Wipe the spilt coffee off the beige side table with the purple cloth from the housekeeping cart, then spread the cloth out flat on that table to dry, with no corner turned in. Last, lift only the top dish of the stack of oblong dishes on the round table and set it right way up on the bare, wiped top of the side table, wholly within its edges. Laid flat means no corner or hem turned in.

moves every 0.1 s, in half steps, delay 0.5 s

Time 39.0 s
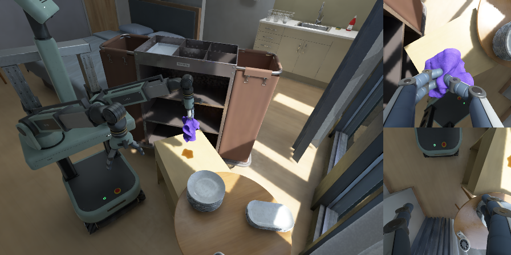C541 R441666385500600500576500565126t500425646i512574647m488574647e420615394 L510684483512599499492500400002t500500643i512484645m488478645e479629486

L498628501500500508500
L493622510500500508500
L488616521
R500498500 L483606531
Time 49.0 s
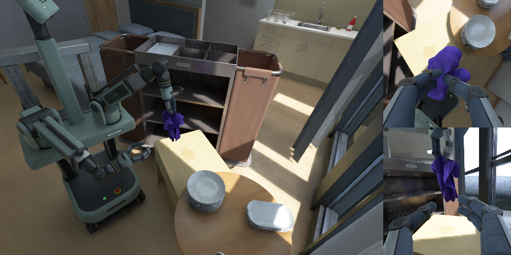C541 R451690425575482564565500424040t500471645i512528647m488528647e385693399 L484651455520598492491493401001t500500643i512485645m488478645e453607467

hold
hold
hold
hold
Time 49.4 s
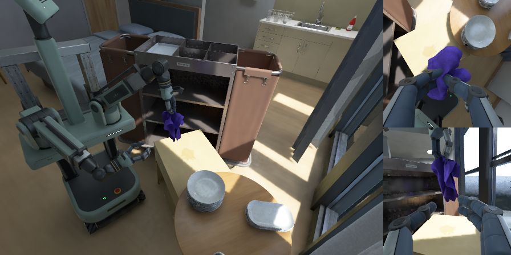C541 R451690425575482564565500424040t500471645i512528647m488528647e385693399 L484651455520598492491493401001t500500643i512485645m488478645e453607467

hold
hold
hold
R501498498500498500500 L500498500500502500500
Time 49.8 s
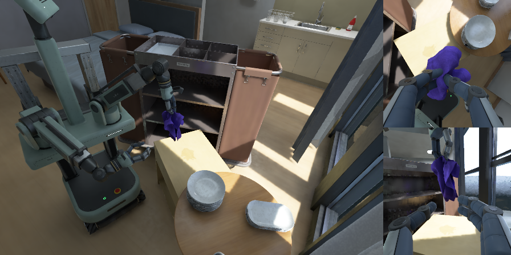C541 R451690425575482564565500424040t500471645i512528647m488528647e385693399 L484651455520598492491493401001t500500643i512485645m488478645e453607467

R512498495498492501500 L500498500501512496500
R525500493497486503500 L500498500504524495500
R541502489495478505500 L498498499509542492500
R554504486492472506500 L498500499512554493500
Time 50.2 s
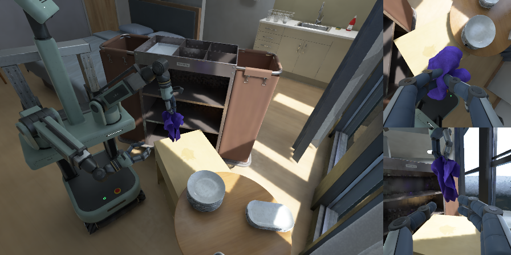C541 R451690425575482564565500424040t500471645i512528647m488528647e385693399 L484651455520598492491493401001t500500643i512485645m488478645e453607467

R563504485492466506500 L499500498514564494500
R567504484490464507500 L501498498514566494500t500475483
R567504484490464507500 L501498498514566494500
R563504483490466506500 L500498500514562496500
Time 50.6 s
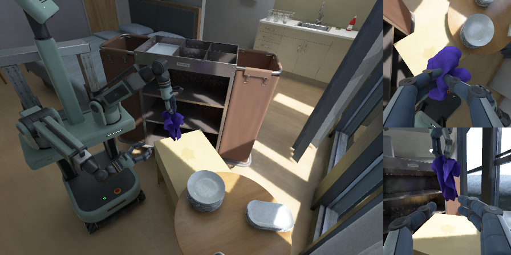C541 R453690425572484568569500427040t500471645i512528647m488528647e388693397 L485651455522597491483495402001t500500643i512485645m488479645e453607467

R554504486492470506500 L500498500513552498500i500522491
R543502489495476505500 L500498500510538501500
R527500493497484503500 L500498500506522502500m500519494
hold
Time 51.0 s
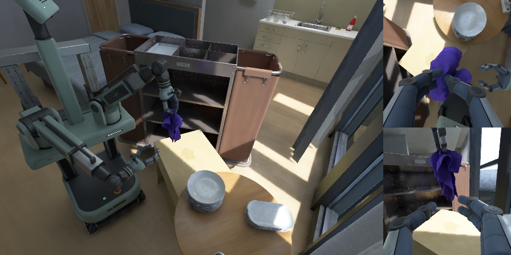C541 R465691422555492583583499444040t500471645i512528647m488528647e410691384 L485651454522597491445505417001t500499643i512484645m488479645e452607467

L498498499500504500500
hold
Lt500475482m500519493
hold
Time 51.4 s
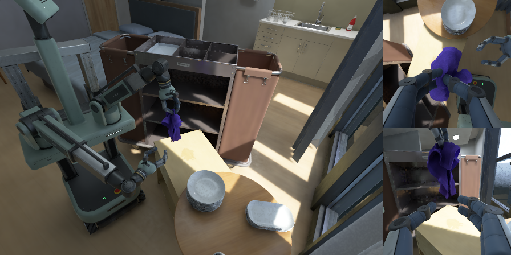C541 R472692421543496590590500457040t500471645i512528647m488528647e423690378 L485651455521597492427510433001t500499643i512484645m488479645e453607467

R500500500
hold
hold
R501498502500502500500t500501500i500498500m500498500
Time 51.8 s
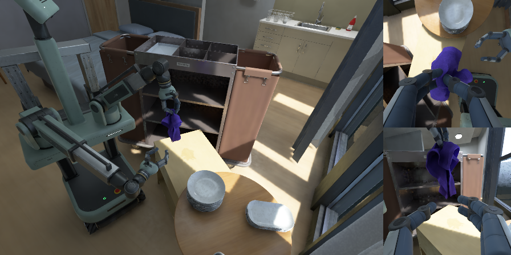C541 R473692421541496591591500459040t500471645i512528647m488528647e427690377 L484651455520598491425510435001t500499643i512484646m488479645e453607467

R506494514498514501500t500505500i500494500m500494500
R514490533498526501500
R525486557498542501500t500505500i500495500m500495500
R537484573497552503500t500505500i500496500m500496500
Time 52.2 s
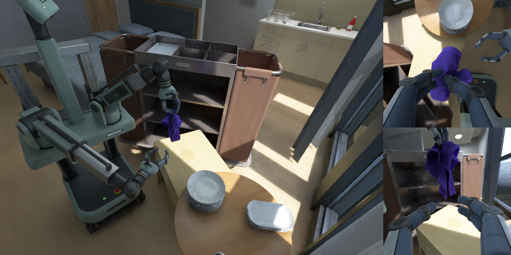C541 R473692421541496591591500459040t500471645i512528647m488528647e427690377 L484651455520598491425510435000t500499643i512484646m488479645e453607467

R547486578497546503500t500507498i500494498m500494498
R552490573498532501500t500502500i500498500m500498500
R553494563t500509497i500492498m500492498
R547496553500508500500t500499501i500501501m500501501
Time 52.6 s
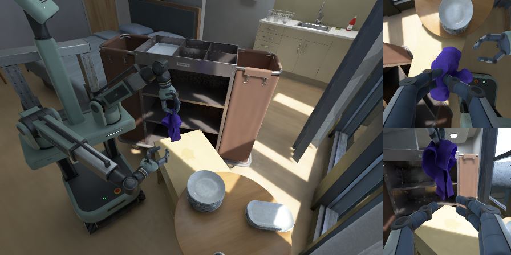C541 R476691425552498585585500448031t500475645i512523647m488523647e422688384 L484651455520598491425510435000t500499643i512484646m488479645e453607467

R530498533
hold
hold
R500498500
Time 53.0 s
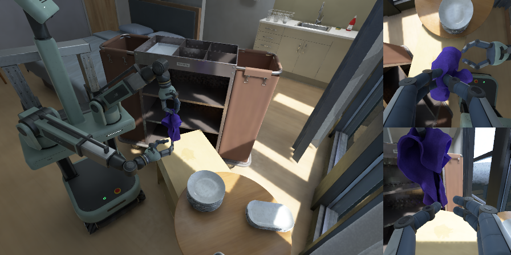C541 R485689438569500573573500431021t500481644i512519646m488519646e420686402 L484651455520598491425510435000t500499643i512484646m488479645e453607467

hold
hold
hold
hold
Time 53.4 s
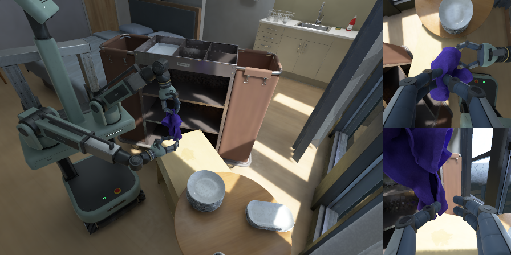C541 R489689442570500572572500430023t500480645i512519647m488519647e422685406 L484651455520598491425510435000t500499643i512484646m488479645e453607467

hold
hold
hold
hold
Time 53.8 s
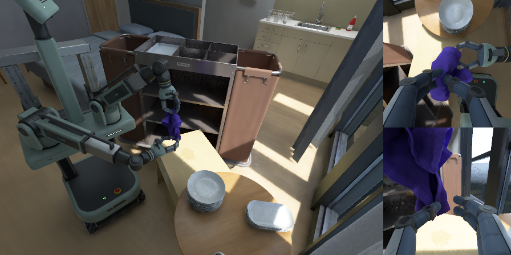C541 R489689442570500572572500430023t500479645i512520647m488520647e423685406 L484651455520598491425510435000t500499643i512484646m488479645e453607467

hold
hold
hold
hold
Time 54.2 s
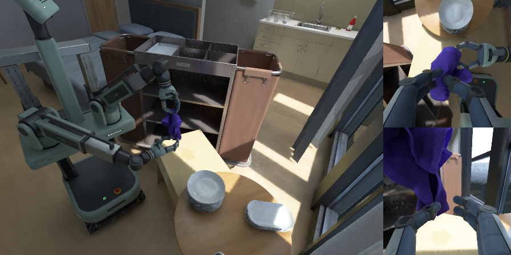C541 R489689442570500572572500430023t500479645i512520647m488520647e423685406 L484651455520598491425510435000t500499643i512484646m488479645e453607467

hold
hold
hold
hold
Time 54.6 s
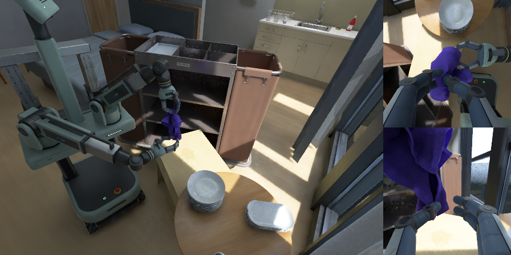C541 R489689442570500572572500430023t500479645i512520647m488520647e423685406 L484651455520598491425510435000t500499643i512484646m488479645e453607467

hold
R494500492501492498500t500496500i500504500m500504500
R490502483503482497500t500493500i500506500m500506500
R488506476505474497500t500494500i500506500m500506500
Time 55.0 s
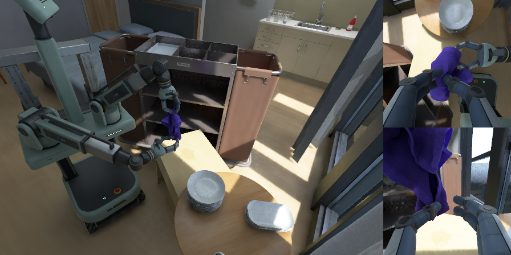C541 R489689442570500572572500430023t500479645i512520647m488520647e423685406 L484651455520598491425510435000t500499643i512484646m488479645e453607467

R488506476507472498500
R486506475507470498500
R484506475507468496500
R484508475507468496500
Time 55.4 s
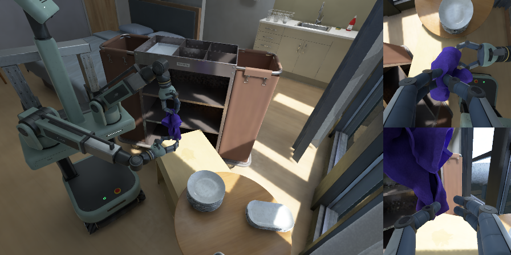C541 R488690441567499574574500433029t500477645i512522647m488522647e424686404 L484651455520598491425510435000t500499643i512484646m488479645e453607467

R484512475507466496500
R483516479507464496500
R483520481508464494500
R483520481507466496500
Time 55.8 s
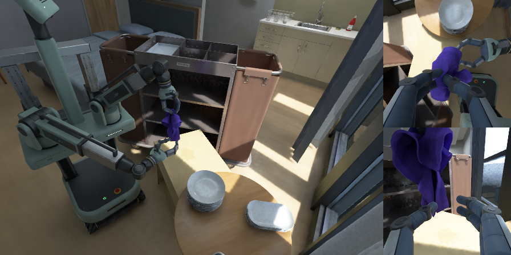C541 R485691437553495585585501447036t500473645i512526647m488526647e430689395 L484651455520598491425510435000t500499643i512484646m488479645e453607467

R484518483507470496500
R489510488505478497500
hold
hold
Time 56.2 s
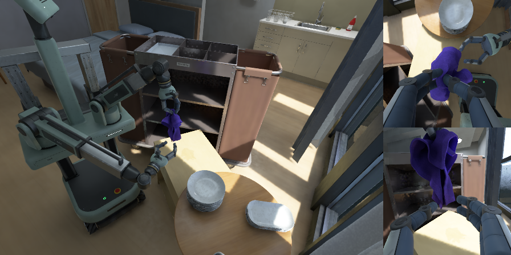C541 R482693434535490593594501465036t500473645i512526647m488526647e438695386 L485651455520598491425510435000t500499643i512484646m488479645e453607467

hold
hold
hold
hold
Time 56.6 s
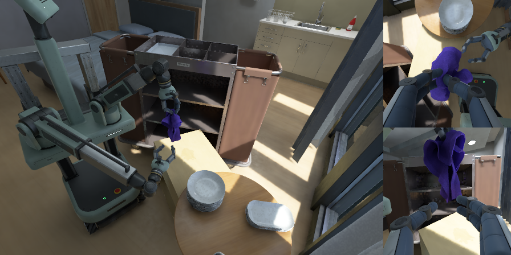C541 R480696431522486597598500478036t500473645i512526647m488526647e444699383 L485651455520598491425510435000t500499643i512484646m488479645e453607467

R500498500
hold
hold
hold
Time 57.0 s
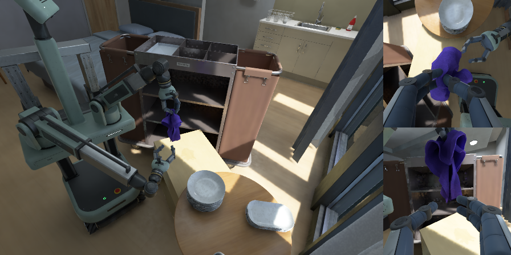C541 R480696431521486597598500479036t500473645i512526647m488526647e445699382 L485651455520598491425510435000t500499643i512484646m488479645e453607467

hold
hold
hold
hold
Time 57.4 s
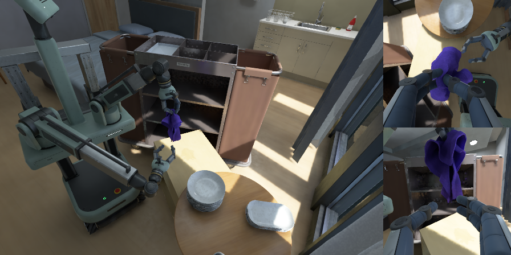C541 R480696432521486597598500479036t500473645i512526647m488526647e445699382 L485651455520598491425510435000t500499643i512484646m488479645e453607467

hold
hold
hold
hold
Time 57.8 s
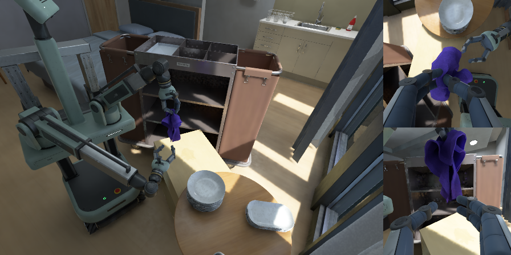C541 R480696432521486597598500479036t500473645i512526647m488526647e445699382 L485651455520598491425510435000t500499643i512484646m488479645e453607467

hold
hold
hold
Ri500505500
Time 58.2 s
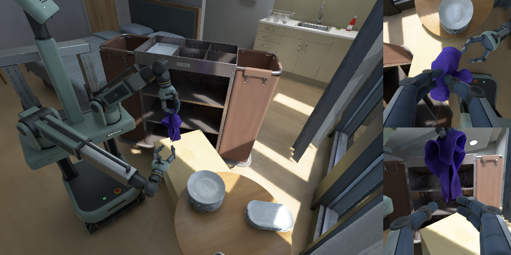C541 R480696432521486597598500479036t500473645i512526647m488526647e445699382 L485651455520598491425510435000t500499643i512484646m488479645e453607467

Ri500520501
Ri500523501
Ri500522500
Ri500516500
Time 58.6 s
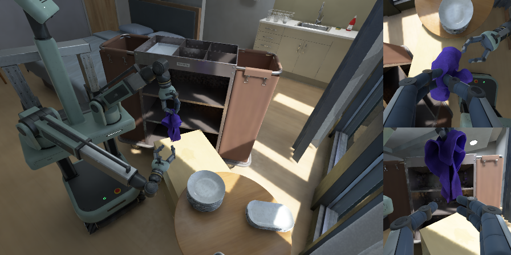C541 R480696432521486597598500479036t500473645i512526647m488526647e445699382 L485651455520598491425510435000t500499643i512484646m488479645e453607467

Ri500512500
Ri500509500
Ri500508500
Ri500507500
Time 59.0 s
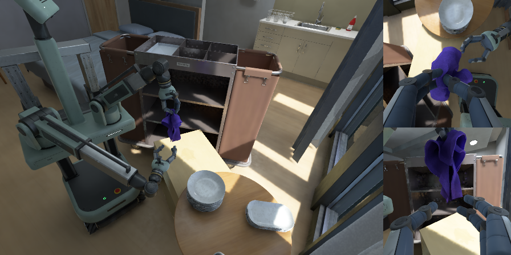C541 R480696432521486597598500479046t500473645i512546648m488526647e445699382 L485651455520598491425510435000t500499643i512484646m488479645e453607467

Ri500507500
Ri500507500
Ri500507499
Ri500507499
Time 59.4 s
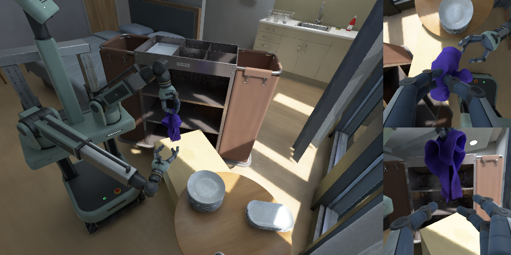C541 R480696432521486597598500479053t500473645i512559648m488526647e445699382 L485651455520598491425510435000t500499643i512484646m488479645e453607467

Ri500506499
R502498509
R504500524502500501500
R508502538504500499500
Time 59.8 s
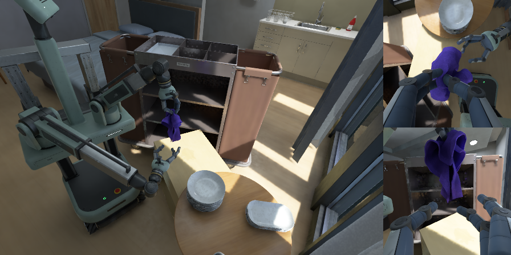C541 R480696432521486597598500479057t500473645i512568648m488526647e445699382 L485651455520598491425510435000t500499643i512484646m488479645e453607467

R510502546
R511502549504500499500
R510502553504500499500
R509500548504500499500
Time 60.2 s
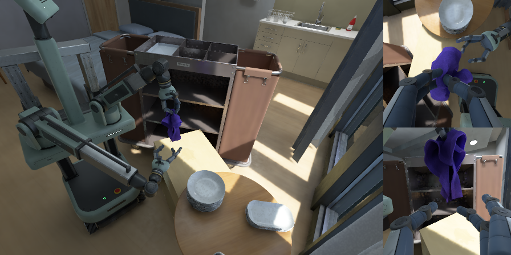C541 R480696433521486597598500479060t500473645i512574647m488526647e445699384 L485651455520598491425510435000t500499643i512484646m488479645e453607467

R508494544504500499500
R507488535
R504482524
R502482513
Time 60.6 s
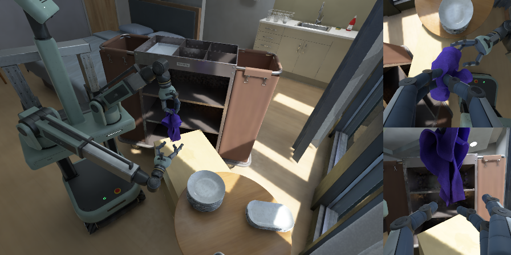C541 R482697441521483596598500479060t500473645i512574647m488526647e447701391 L485651455520598491425510435000t500499643i512484646m488479645e453607467

hold
R500494500
hold
hold
